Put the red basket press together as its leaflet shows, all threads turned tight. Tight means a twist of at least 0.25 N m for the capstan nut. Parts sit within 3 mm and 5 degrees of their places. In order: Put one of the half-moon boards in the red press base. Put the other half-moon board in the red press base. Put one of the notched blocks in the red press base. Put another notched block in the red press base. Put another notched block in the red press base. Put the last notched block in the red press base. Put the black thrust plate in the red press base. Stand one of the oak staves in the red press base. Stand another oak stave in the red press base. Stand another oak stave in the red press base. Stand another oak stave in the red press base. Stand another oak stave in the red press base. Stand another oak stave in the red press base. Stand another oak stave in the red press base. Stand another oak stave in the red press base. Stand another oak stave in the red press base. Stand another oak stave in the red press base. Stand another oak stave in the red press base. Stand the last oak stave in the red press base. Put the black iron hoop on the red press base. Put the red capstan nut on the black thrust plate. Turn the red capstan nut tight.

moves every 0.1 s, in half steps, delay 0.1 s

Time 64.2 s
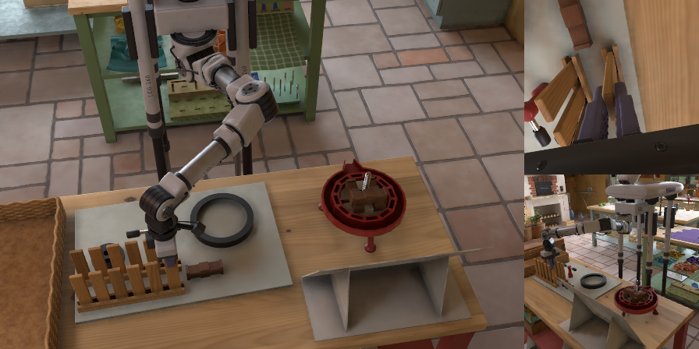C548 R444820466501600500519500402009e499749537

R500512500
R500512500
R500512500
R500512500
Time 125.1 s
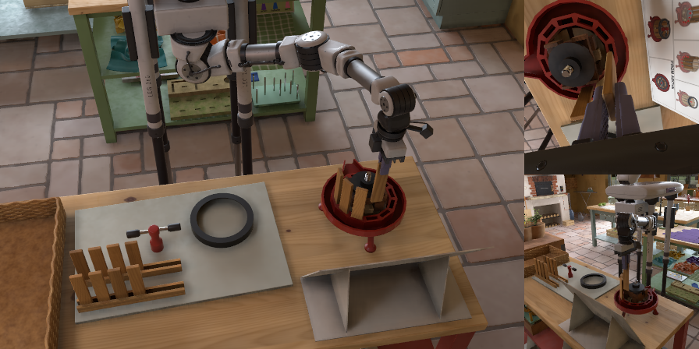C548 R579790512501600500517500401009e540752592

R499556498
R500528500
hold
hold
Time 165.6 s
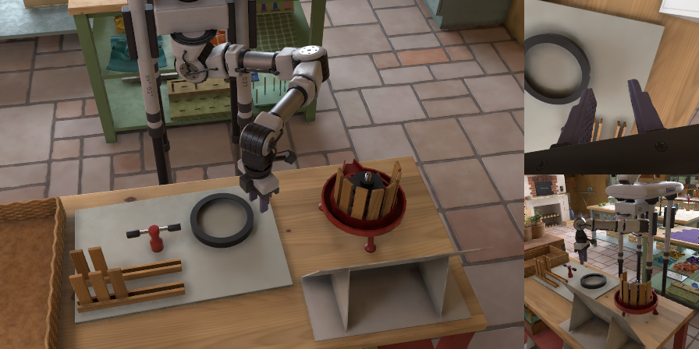C548 R494799493501600500553500415036e533751574

R378508448500524500500e448504409
R378508448498520501500e442506411
R378508448498516501500e436508413
R379506450500514500500
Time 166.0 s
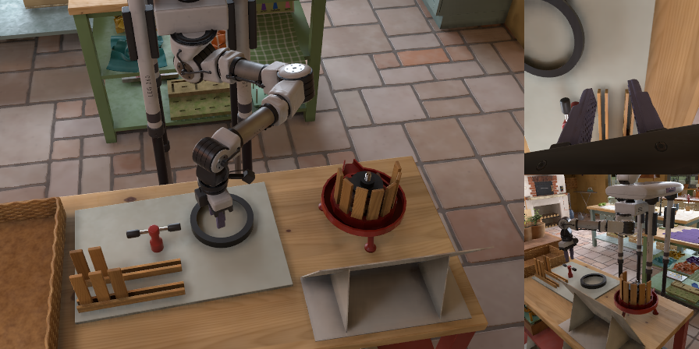C548 R468801482501600500540500408036e521752555

R379508450500512500500
R378508448498510501500
R378508448498510501500
R378508448498514501500
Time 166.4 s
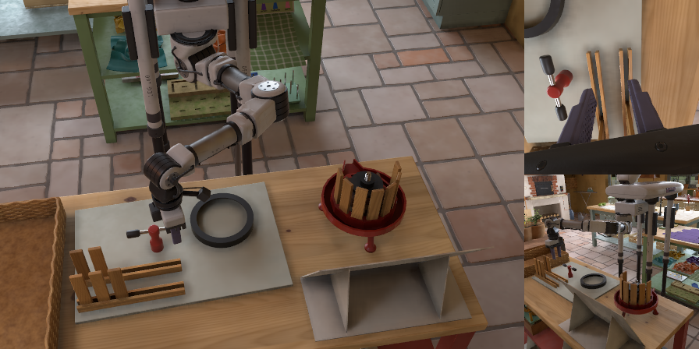C548 R442802472501600501532500405036e502752538

R381510449498516501500
R385518451498516501500
R391528453498514501500
R417536464499510498500
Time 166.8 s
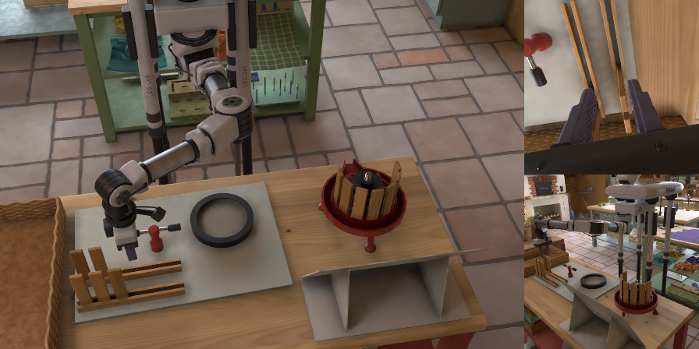C548 R417806462501600501521501402036e479755527

R448540476
R479528488498502501500
R495512496
hold
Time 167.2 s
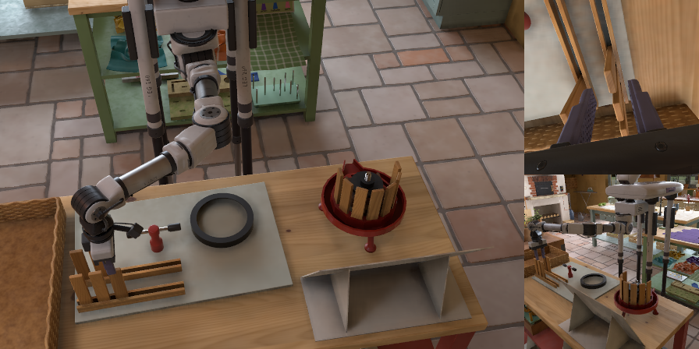C548 R410812459501600500519500402036e472758525

hold
R500516500
R500532500
R501544502
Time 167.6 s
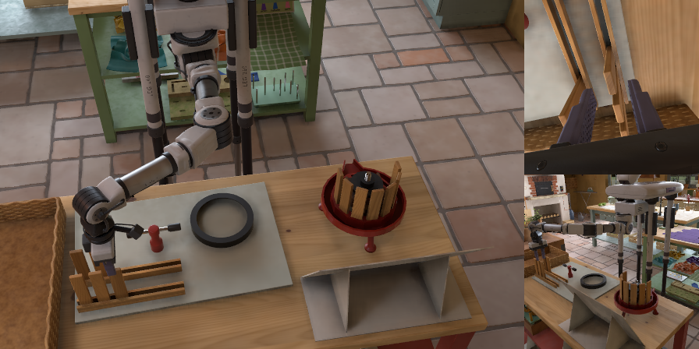C548 R410815459501600500519500402036e473759524

R503546500
R503542500
R500534500498500501464
R500522500
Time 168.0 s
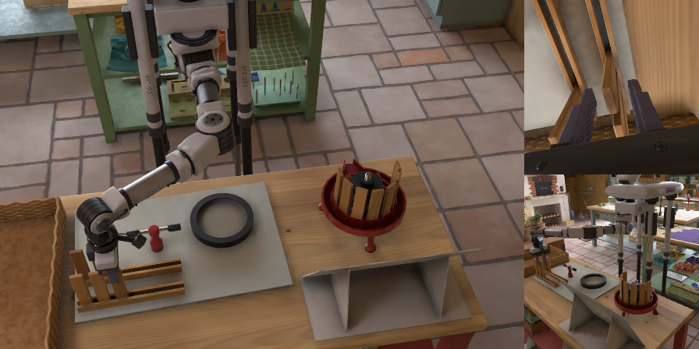C548 R410824459501600500519500402036e474763524

hold
hold
hold
hold
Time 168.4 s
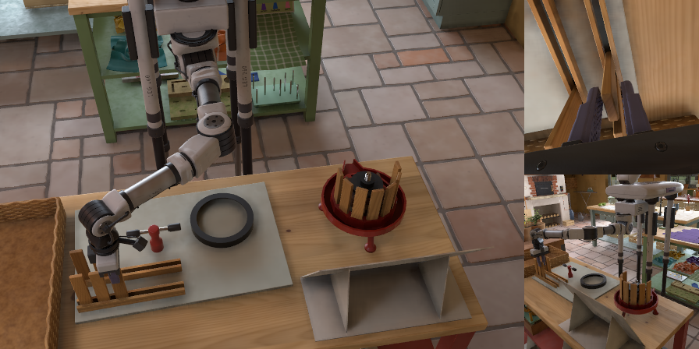C548 R410825459500600499519499402010e474764524

hold
hold
R500496500
R500474500
R500446500
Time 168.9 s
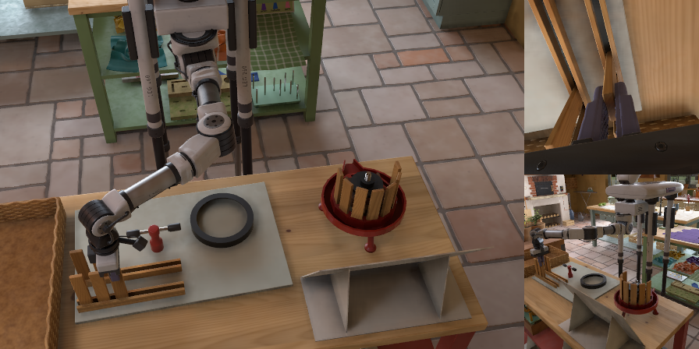C548 R410823459500600500519500402009e474763524

R500414500e491464501
R503390500499504498500e488454504
R514376505500508500500
R527376513500512500500
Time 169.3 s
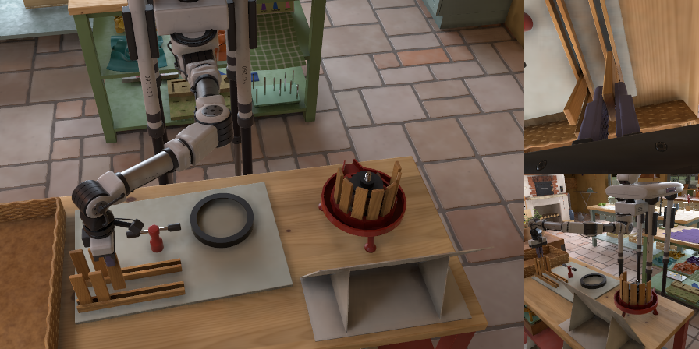C548 R411801459500600499516499401009e473754526

R552388524502514499500
R573404536502518499500
R593428543500518500500
R607452551500518500500
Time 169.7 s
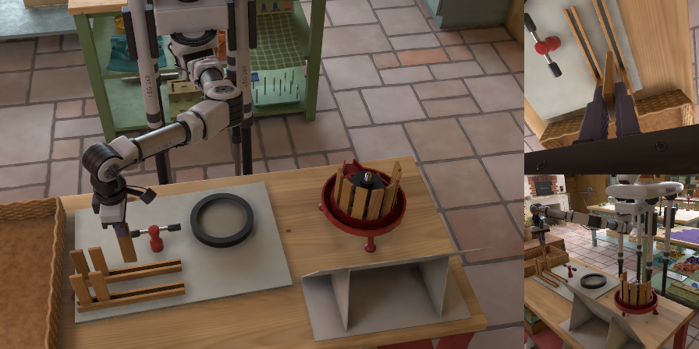C548 R426781466501600499504499400009e485743532

R615474555503518500500
R619486557503520500500
R619492557503520500500e599508564
R619492557502520499500e592512569
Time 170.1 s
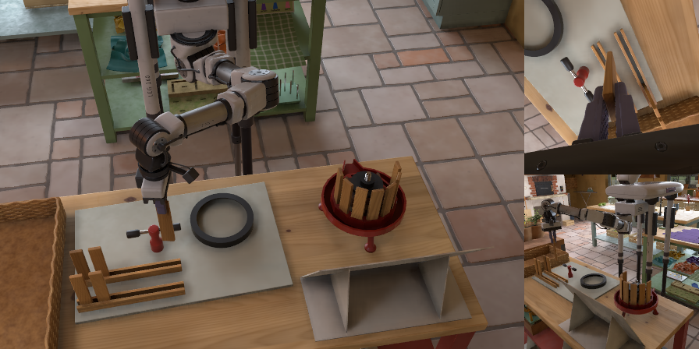C548 R450776477500600499490499400009e506742545

R619492557502520499500
R620492559502518499500
R620492559503518500500e570488592
R619492557501520502500e561488594
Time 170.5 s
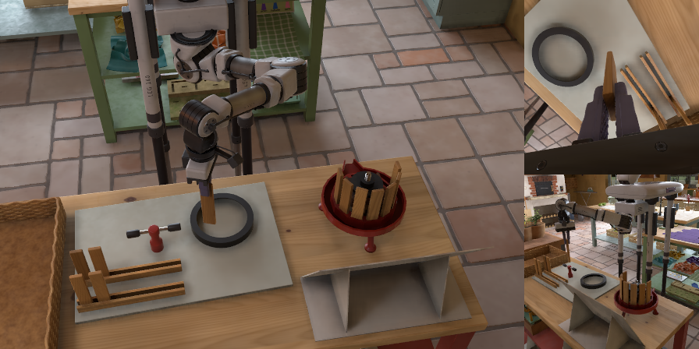C548 R475774489500600500477500403009e523742562

R619492557500520500500
R617492555502518499500e545498589
R617490555503518500500e534486591
R617490558503518500500
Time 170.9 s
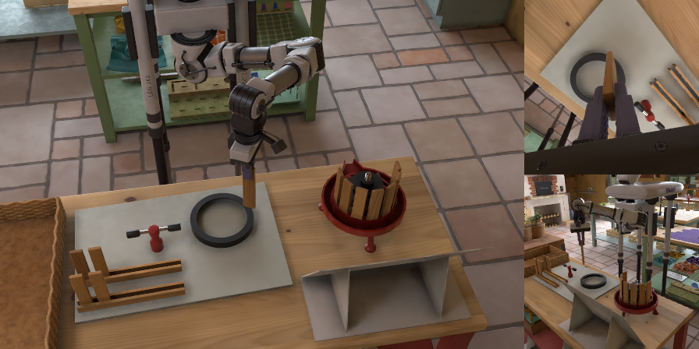C548 R500772501500600500463500407009e533741581

R619490557500518500500
R617492555500520500500e518492579
R617492555502520499500e511486576
R617488555500518497500
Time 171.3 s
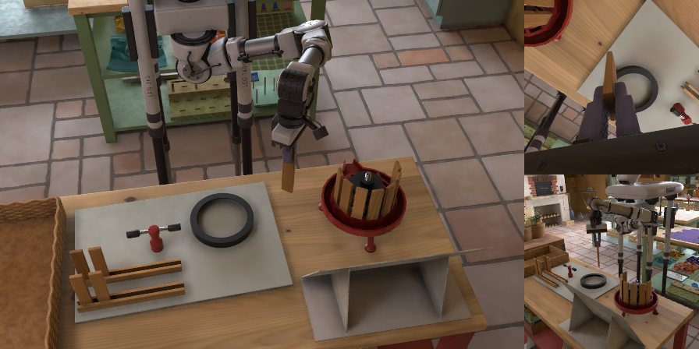C548 R525770513500600501450500413009e537740598

R617490555500518500500
R617492555500520500500e500490554
R619492557500520500500e497484547
R619488557500520497500
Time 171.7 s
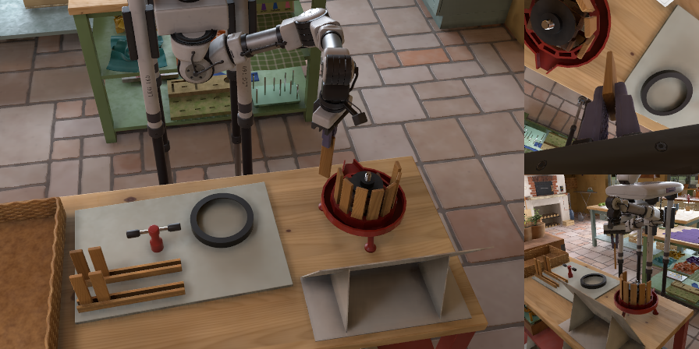C548 R550769524499600500439500421009e538740609

R619492557502518499500
R616498554500518500500
R616512554500518500500
R611530553500518497500
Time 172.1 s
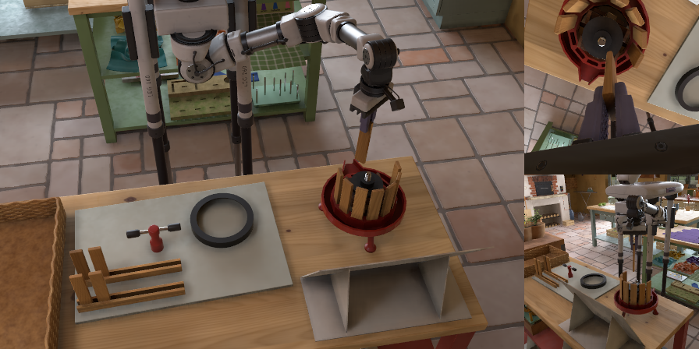C548 R575768536499600501429500430009e539742613

R593562543500516497500
R571588532500512500500e509530519
R544608520500506500500e509534523
R523610511
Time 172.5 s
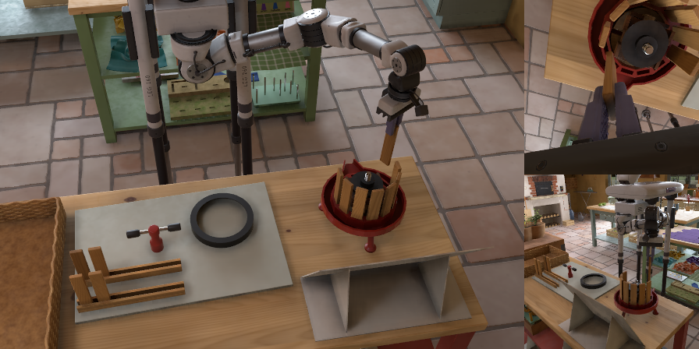C548 R591785544499600501423500436009e541748616

R505594504499502498500
R500568500
R499534498
R500510500
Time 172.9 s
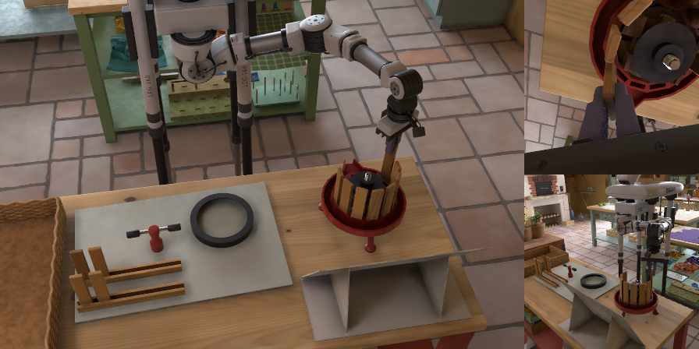C548 R591800544500600501422500437009e542755619

hold
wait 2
R500504500
R500510500
R501512502
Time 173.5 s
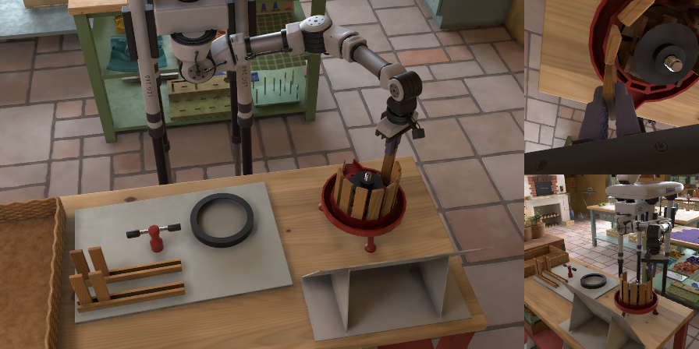C548 R591801544500600501423500437009e542756620

R501512502
R500512500
R500512500
R500510500
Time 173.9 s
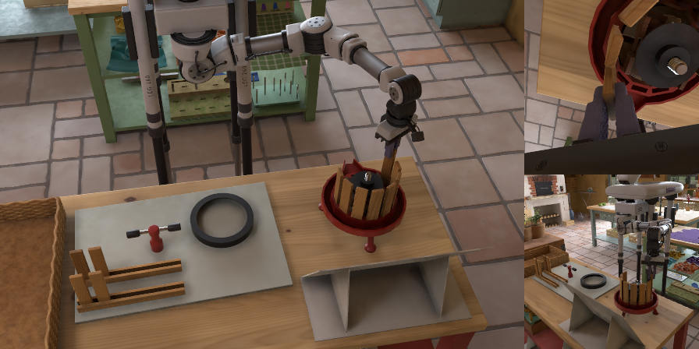C548 R592804544500600500423500437009e543757620

R500512500
R500512500
R500512500
R500510500
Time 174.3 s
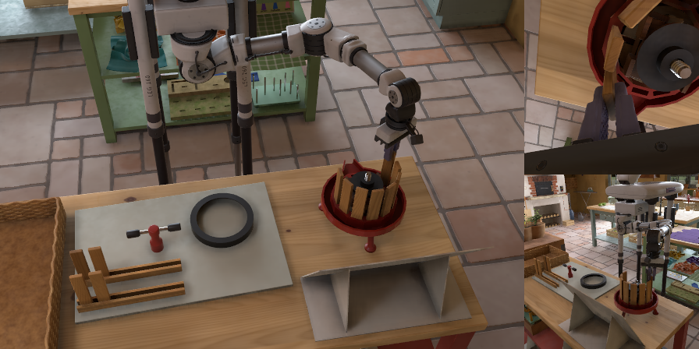C548 R591806544500600501423500437009e543758620

R500510500
R501512502
R501512502
R500512500
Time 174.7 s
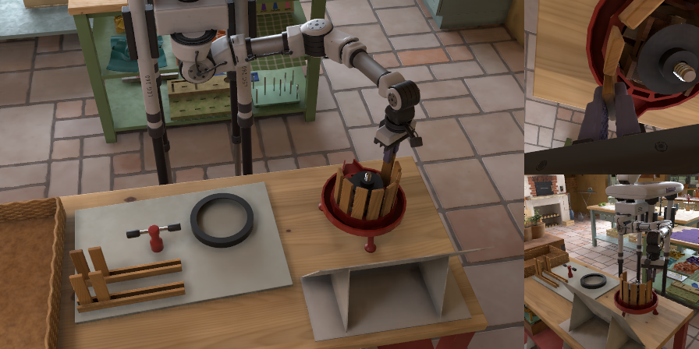C548 R592809545500600500423500437009e543759621

R500512500
R500510500
hold
hold
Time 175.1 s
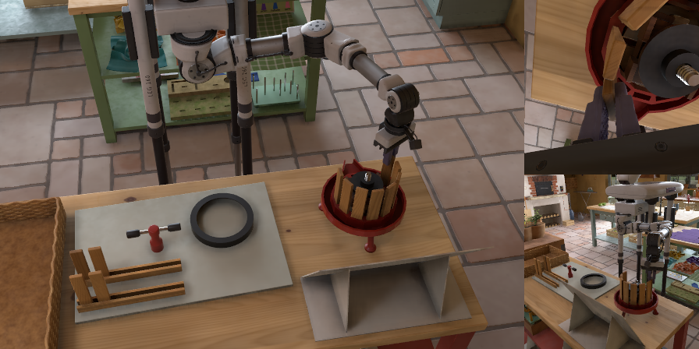C548 R592810545500600500423500437009e543760621

R500502500500500500517
hold
hold
hold
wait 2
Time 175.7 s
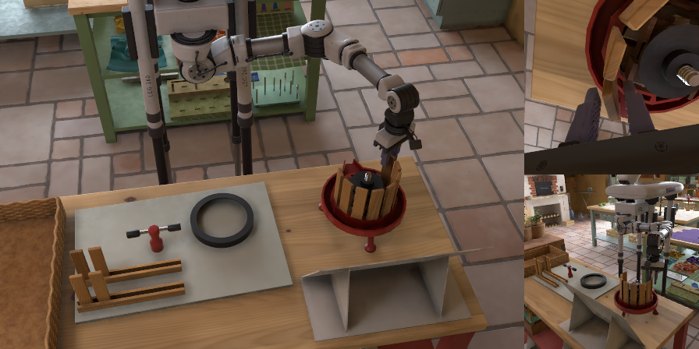C548 R592811545500600500423500437026e543760621

R500492500
R500468500
R496444498
R480432493
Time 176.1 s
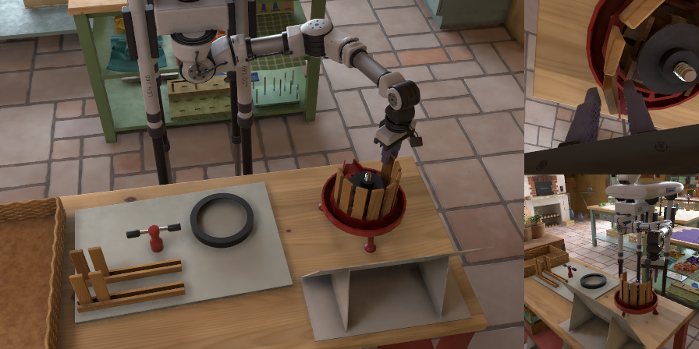C548 R591805544500600500423500437026e543757620

R454436484500506500500
R419454470500514500500
R392472460500524500510
R375490455500532500500
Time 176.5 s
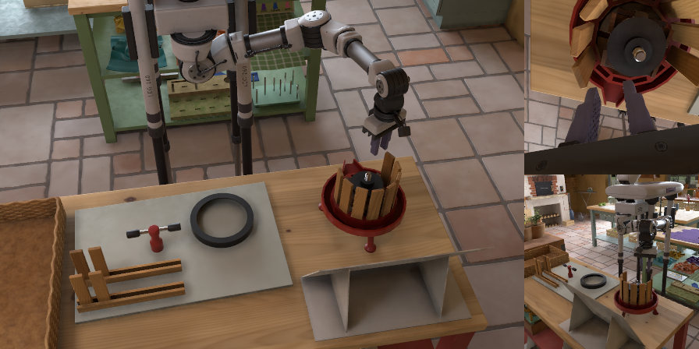C548 R576794539501600500417501444026e541751622

R370500454501540502500
R370508454501542502500
R371510453501544502500
R370510451501544502500
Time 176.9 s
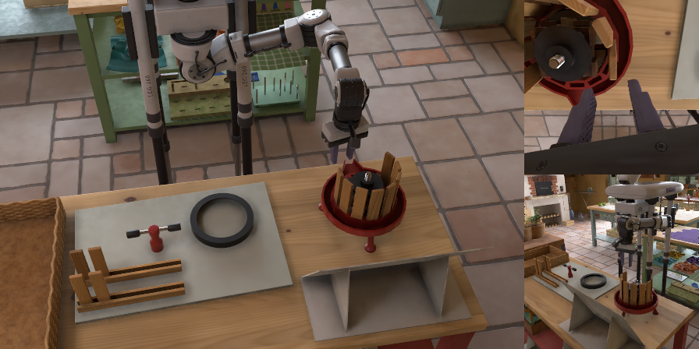C548 R549795529501600500404501471036e541751619

R369508452501544502500
R370508454498544501500
R371508453498544501500e500506436
R371508453501542502500e498510422
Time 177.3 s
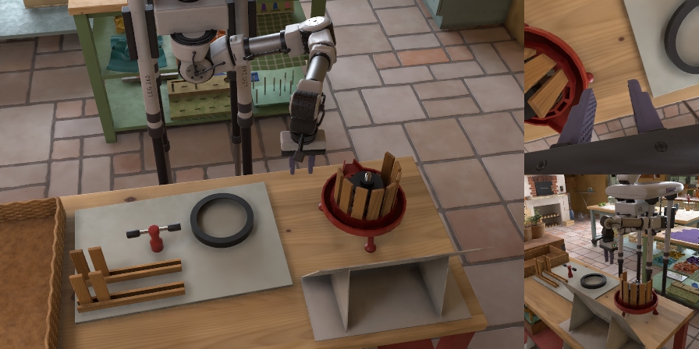C548 R522796520501600500400501503036e542751607

R371510453501542502500e492504414
R373510454500544500500
R373508454500544500500
R373508454501542502500
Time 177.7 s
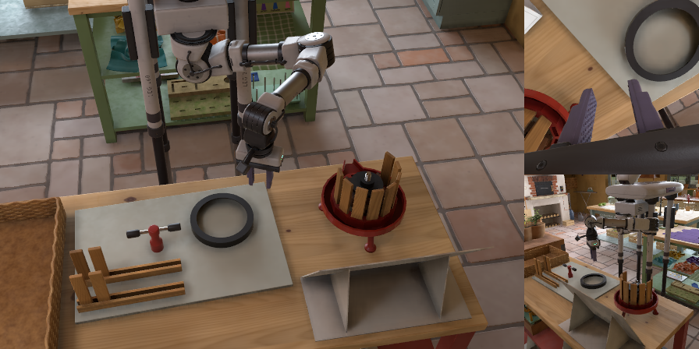C548 R494798510501600501406501534036e538750588

R373508452500542503500
R373506452498544501500
R371506453500544500500
R373508454500542500500
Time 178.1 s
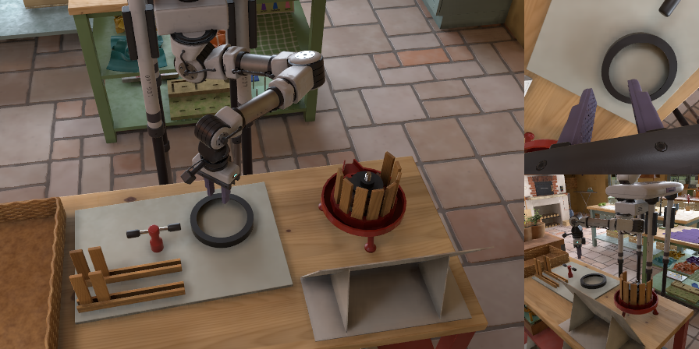C548 R467800500501600501421501562036e528750566

R373508454498542501500
R371508453498542501500
R371508453501544502500
R371508453501544502500
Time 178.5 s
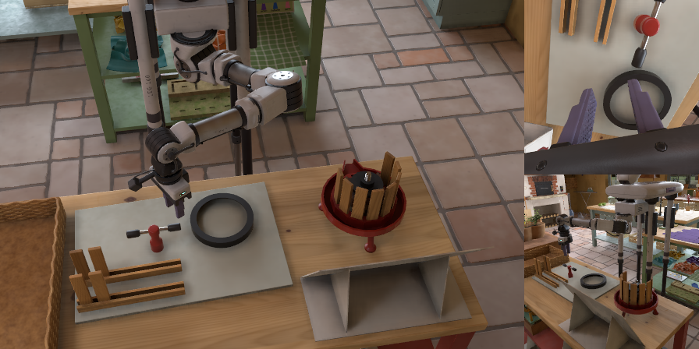C548 R440802491501600501444500583036e511751545

R371508453498542501500
R373508452498542501500
R374512453498538501500
R378522455498530501500
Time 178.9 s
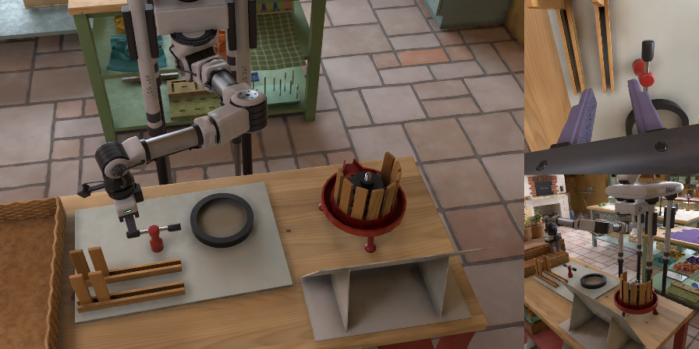C548 R413804481501600501471500596036e488753531

R393530459498522501500
R426538470498512501500
R457536482
R484524492498500501500
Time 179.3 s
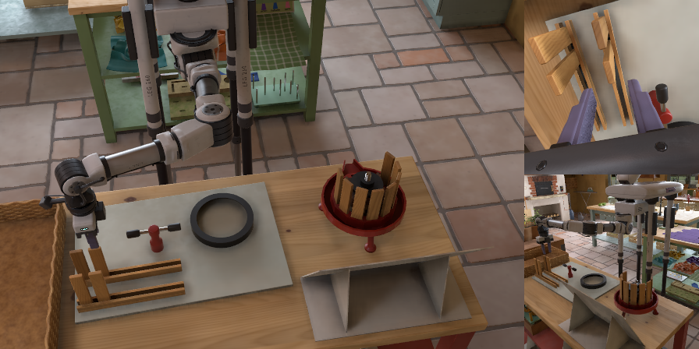C548 R396811475501600500482500598036e471757525

hold
hold
hold
hold
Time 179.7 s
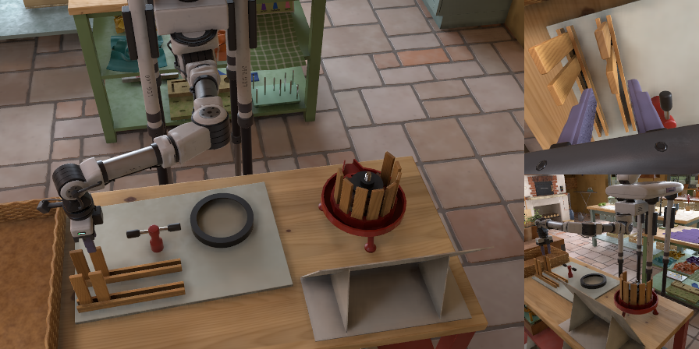C548 R395812475501600500482500598036e471758524

R500516500
R500532500501500502500
R500544500
R500548500
